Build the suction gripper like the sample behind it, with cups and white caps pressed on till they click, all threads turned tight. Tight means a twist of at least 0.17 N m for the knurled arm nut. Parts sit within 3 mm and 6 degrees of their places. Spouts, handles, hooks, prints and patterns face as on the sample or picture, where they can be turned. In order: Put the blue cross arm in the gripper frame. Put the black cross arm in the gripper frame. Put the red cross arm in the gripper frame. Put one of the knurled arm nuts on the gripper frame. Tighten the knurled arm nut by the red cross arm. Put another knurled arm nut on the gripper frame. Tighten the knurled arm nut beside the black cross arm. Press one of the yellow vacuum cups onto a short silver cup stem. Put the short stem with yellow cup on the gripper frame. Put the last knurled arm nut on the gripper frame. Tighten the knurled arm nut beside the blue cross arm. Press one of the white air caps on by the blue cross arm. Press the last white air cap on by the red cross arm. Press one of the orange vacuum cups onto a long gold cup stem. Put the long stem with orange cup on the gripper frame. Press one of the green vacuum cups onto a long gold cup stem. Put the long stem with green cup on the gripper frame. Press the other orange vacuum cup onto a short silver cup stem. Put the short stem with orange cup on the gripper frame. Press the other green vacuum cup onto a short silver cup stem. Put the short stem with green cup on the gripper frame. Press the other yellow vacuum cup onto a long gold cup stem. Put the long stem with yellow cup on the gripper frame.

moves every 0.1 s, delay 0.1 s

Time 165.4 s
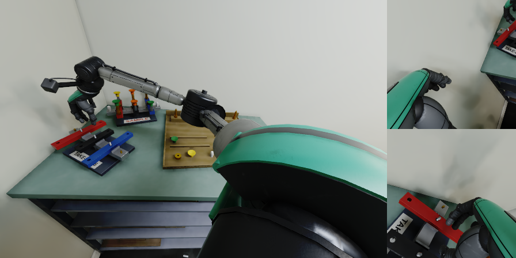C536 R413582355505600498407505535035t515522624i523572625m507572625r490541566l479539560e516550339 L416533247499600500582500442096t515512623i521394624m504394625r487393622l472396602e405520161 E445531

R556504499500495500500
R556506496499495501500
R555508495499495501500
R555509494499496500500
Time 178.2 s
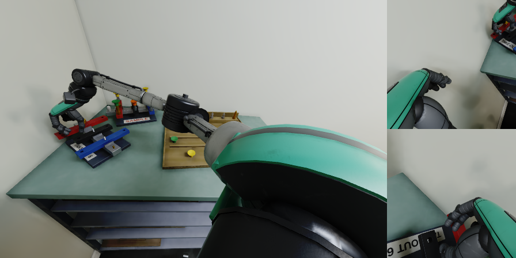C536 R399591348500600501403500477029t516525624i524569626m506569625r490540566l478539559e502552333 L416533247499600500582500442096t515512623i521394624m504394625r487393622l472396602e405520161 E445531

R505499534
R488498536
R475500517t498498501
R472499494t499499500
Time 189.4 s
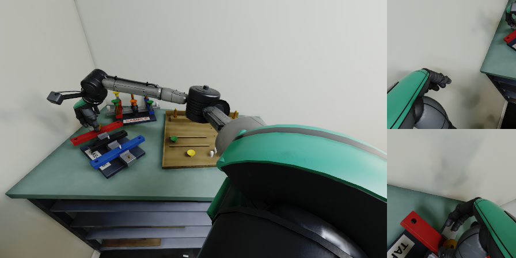C536 R403590355500600499411500545033t515522624i524569625m506569625r490540566l478539559e510546337 L416533247499600500582501442096t515512623i521394624m504394625r487393622l472396602e405520161 E445531

R498500466
R520499479t500501500
R530500509
R525500533
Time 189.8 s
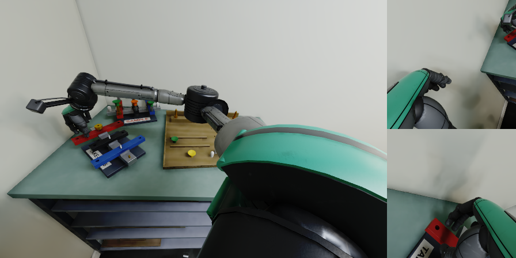C536 R407591348500600501411500545030t515524624i524569625m506569625r490540566l478539559e514547339 L416533247499600500582501442096t515512623i521394624m504394625r487393622l472396602e405521161 E445531

R502500535
R479500519
R470500491e472497491
R477499470e480496493
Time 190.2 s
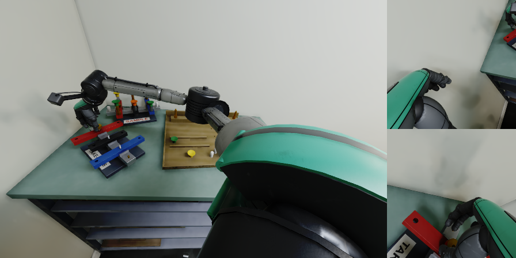C536 R403591355500600499411501545031t515523624i524569625m506569625r490540566l478539559e510547337 L416533247499600500582501442096t515512623i521394624m504394625r487393622l472396602e405520160 E445531

R499499466e501498501
R520499478e520500507
R530501509e528502509
R525499533e524500507
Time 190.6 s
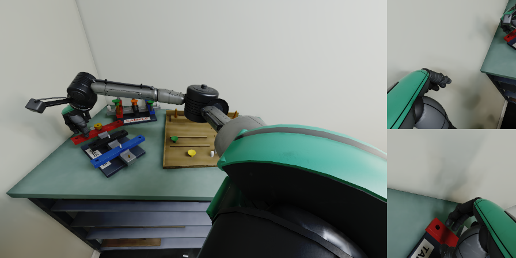C536 R407590348500600501411500545030t515524624i524569625m506569625r490540566l478539559e515546339 L416533247499600500582501442096t515512623i521394624m504394625r487393622l472396602e405520161 E445531

R504501527
R483501508
R483501493
R496503488
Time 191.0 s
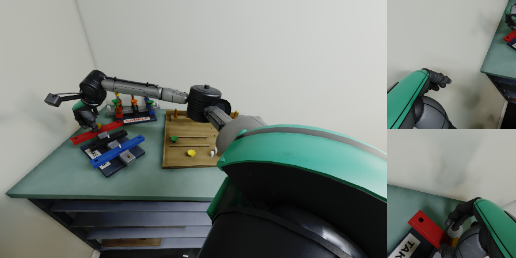C536 R406591353500600500411500545030t515524624i524569625m506569625r490540566l478539559e513546338 L416533247499600500582500442096t515512623i521394624m504394625r487393622l472396602e406520161 E445531

R503503491
hold
hold
hold
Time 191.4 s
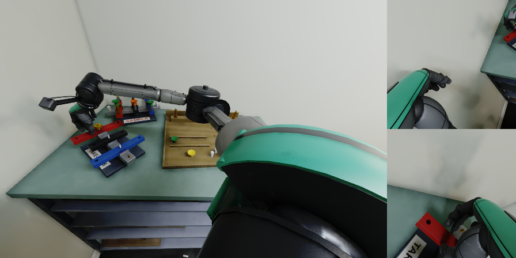C536 R406592351500600500411500545030t515524624i524569625m506569625r490540566l478539559e513547338 L416532247499600500582501442096t515512623i521394624m504394625r487393622l472396602e405520161 E445531

hold
hold
R501499500 Lt505497501i500497499m500499500
Lt534476501i501487494m500492499r500497499
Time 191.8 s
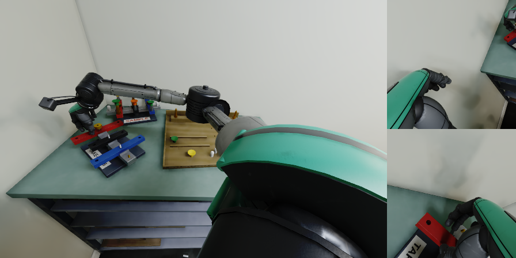C536 R406592351500600500411500545030t515524624i524569625m506569625r490540566l478539559e513547339 L416533247499600500582501442096t516512623i521394624m504394625r487393622l472396602e405520161 E445531

Lt557446489i503478488m500478495r499488496l498496497
Lt554419469i505468477m500465486r497475488l494493495
Lt517410453i505474479m500468483r496472484l491487489
Lt486431460m500479486r496480486l490484486
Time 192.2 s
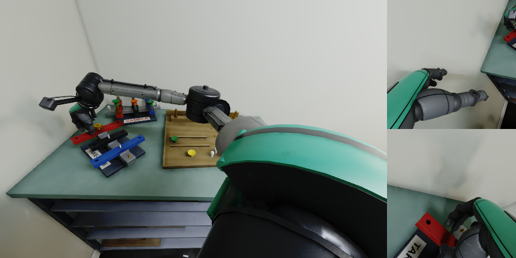C536 R406592351500600500411500545030t515524624i524569625m506569625r490540566l478539559e513547339 L416533247499600500582501442057t580435598i525365606m504360614r485370611l467391599e405520161 E445531

Li501494493m500489491r498489491l493488489
Lt488488492i500496496m501494495r499493493
Lt492496499m501495495r499494493l499497497
R500497500500498500500t500498500i500502500m500502500 Lt496498499l500500499
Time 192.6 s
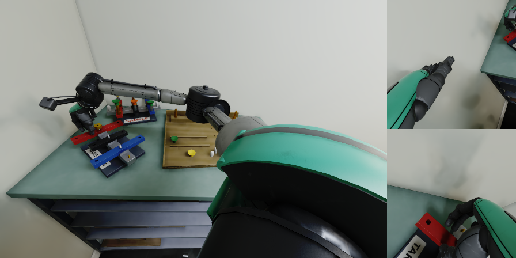C536 R406592351500600500411500545030t515524624i524569625m506569625r490540566l478539559e513547339 L416533247499600500582501442029t559398575i526359600m504349604r483357600l461379588e405520161 E445531

R500492500500493500500 Li501497496m500498498
R501489502500488500500 Li501496495r500499499
R504490504500485500500 Li500497497l499496495
R506493506500483501500 Li500498497
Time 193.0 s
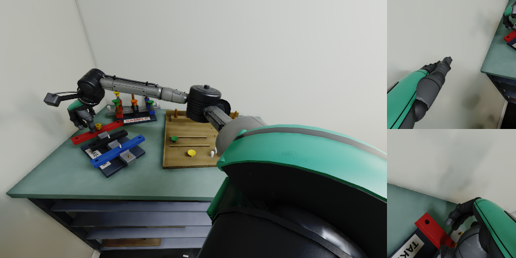C536 R407588352500600500405500531034t515522624i524571625m506571625r490540566l478539559e514546339 L416533247499600500582501442029t556396574i527356597m505347602r482355597l461382591e405520161 E445531

R506496508500482501500 Li500498497
R506497509500481500500 Li500501500
R507498509500481500500
R507499509500482500500
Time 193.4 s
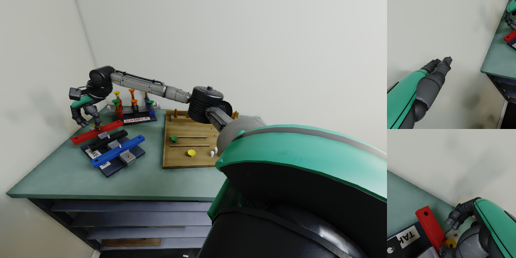C536 R409587355500600500400500505034t515522624i524571625m506571625r490540566l478539559e515548339 L416533247499600500582501442029t556396574i527357596m505347602r482355597l461380588e405520161 E445531

R507500509500482500500
R506504507500484500500e494500499
R504509504500488500500
R502510502500493500500
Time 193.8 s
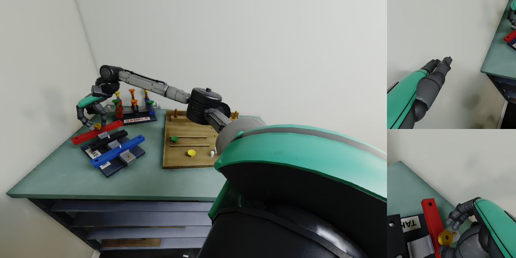C536 R412589358499600500402499483034t515522624i524571625m506571625r490540566l478539559e514548339 L416533247499600500582501442029t556396574i527357597m505347602r482355597l461379588e405520161 E445531

hold
hold
hold
Rt500506500i500495500m500494500 L499508505500504501500
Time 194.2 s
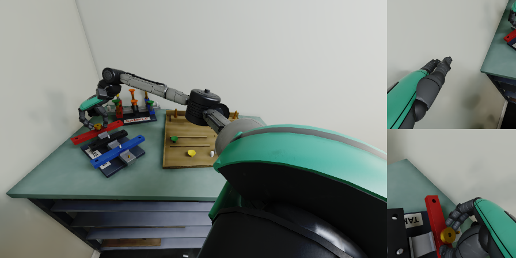C536 R412590358500600500402499480034t515522624i524571625m506571625r490540566l478539559e514549338 L416533247499600500582501442029t556396574i527357597m505347602r482355597l461379588e405520161 E445531

R501500500500500499500t500512500i500490500m500489500 L497519512500508501500
Ri500489500m500489500 L494531520501513502500
Rt501506498i499498499m500497498r500500499 L491539525501516502500
Rt502516494i498495498m499493496r500500497l501501498 L491543527501518502500
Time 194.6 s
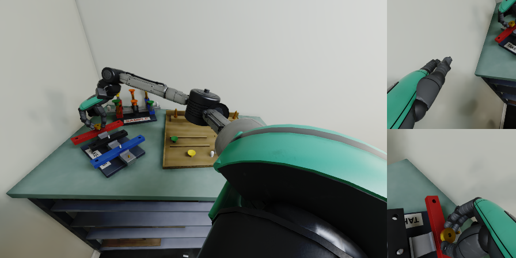C536 R412590358500600500402500480021t515529625i524564626m507565626r490540566l478539559e513549338 L414544254497600501571503429029t556396574i527357597m505347602r482355597l461379588e403527161 E445531

R501501500500501500500t503529487i498490495m499488492 L492544528502519502500
R499500499500504500500t503530487i498487495m499486493r500500497l501501497 L491544529503519503500e497521500
R497499498500506500500t503530487i498484495m499483493r500500497 L490544528503518503500
R495499496500510500500i498485495l500500498 L490544527503518502500
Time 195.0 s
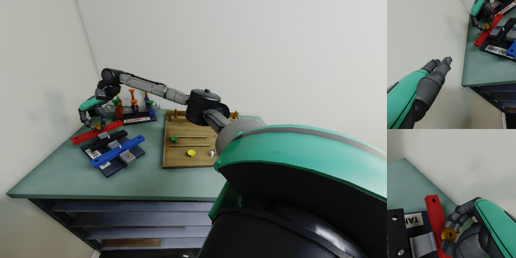C536 R411591358501600500401500485018t516532623i523564624m506565624r490540563l479540556e514549339 L410562266494600504549506413029t556396574i527357597m505347602r482355597l461379588e401536162 E445531

R493499494501513500500m500484494r500500497l500500498 L490545528502519502500
R491500493500515500500t503531486l500500498 L490544528503519502500
R491500493500517500500i498487495r500501497l500501498 L490544528503518502500
R492500493500518501500 L491544527503518502500l500501501e499519513
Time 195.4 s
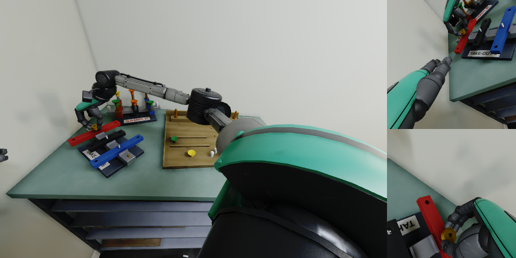C536 R409591356501600500400501506018t516531624i523563624m506565625r490540560l478540554e514548339 L406581278494599508524510403029t556396574i527357597m505347602r482355597l461379588e401545166 E445531

R493500493500517500500t502531486r500501497l500501498 L493544528503519501500e499518517
R493500494500517500500 L495544530504519501500l499498497e500519520
R492500493500516500500 L498544531504518501500
R492500494500515500500r500501499l500501499 L502542531504518501500l499496495
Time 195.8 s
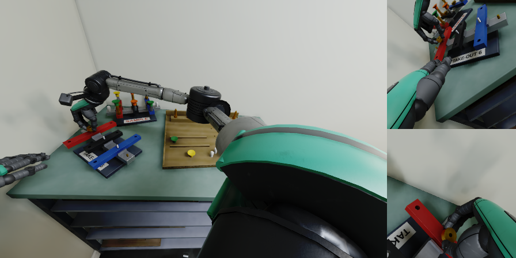C536 R405591354500600500405500530018t514532623i523563624m506565625r490541557l478541552e513547339 L404599290495599514497514401029t556396574i527357597m505347602r482355597l461380589e400553175 E445531

R493500495500513500500 L505540530503518501500
R495500496500510500500 L506533526503515501500
R496500496500507500500r500501499 L505524520503511500500
L502512510
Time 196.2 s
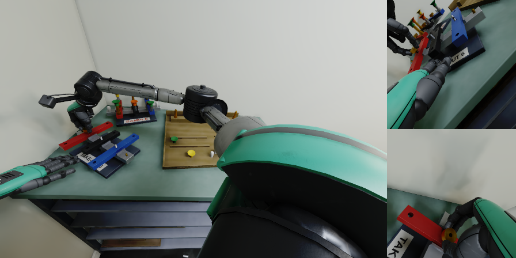C536 R403591352500600500410500544018t514531623i523563624m506565625r490542556l478542551e510546338 L406613301498598518476517404029t556396574i527357597m505347602r482355597l460380588e402562186 E445531

L501503503501502500500
L500500500
L500500500
Rt503524491i499490497m499487495 L500501501
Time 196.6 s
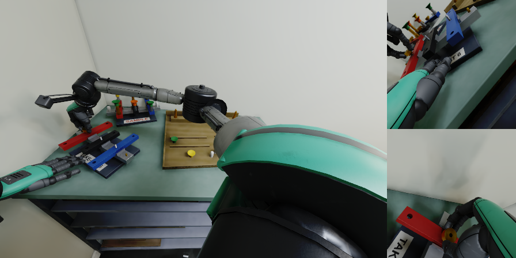C536 R403591352500600500411500545018t514531623i523563624m506565625r490543556l478542551e510546338 L406614302498598519474518405029t556396574i527357597m505347602r482355597l460379588e403563187 E445531

Rt501508498i500497499m500496499 L501506508501501497500
Rt500499500i500501500m500501500 L502512515502501494500
Rt500499500i500501500 L502513517501501495500
Rt500499500i500502500m500502500 L503510514
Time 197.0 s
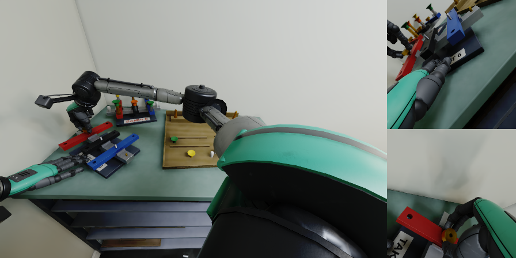C536 R403591352500600500411500545021t513529624i523564624m506567625r490543556l478542551e510546338 L407618307504598520474520406029t556396574i527357597m505347602r482355597l460379588e405566192 E445531

Rt501499500i500503500m500502500 L502509508
Rt501498500m500503500 L501511502
Ri500501500 L500513499e501503501
Rt501496500m500501500r500499502l500499501 L500514499i500499500
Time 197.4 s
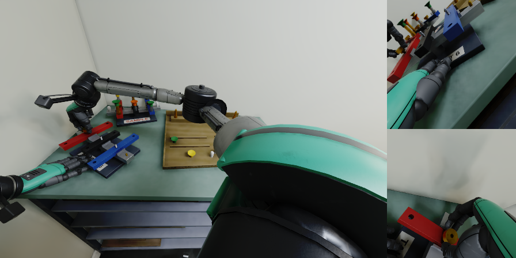C536 R403591352500600500411500545026t514527624i523567624m506570625r490543556l478542551e510546338 L408622310504598522474522406031t556396574i527356595m505344598r482354596l460379588e406568195 E445531

Rt501497500i500501501r500497503l501498505 L500512499
Ri500502501r500498506l500499503 L500510499r500503503
Rr500499504l501498505 Lm499506507
Ri500502500r500500503l500500503 Lm499507508
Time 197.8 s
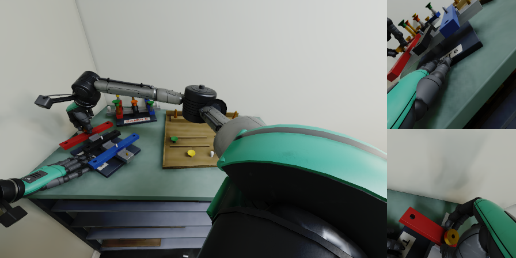C536 R403591352500600500411500545030t514524624i523568625m506570625r490540561l478540555e510546338 L408623310504597524474524407033t556396574i527353593m505342596r482352594l460379588e406569194 E445531

Rr500500502 Li501503504m499506508r500503504l500501501
Rr500500502l500500502 Li501504505m499507508l500498497
R499500501r500500502 Lm499508509r500503505
R499501502r500500502 Li500505505m499510511r500505506
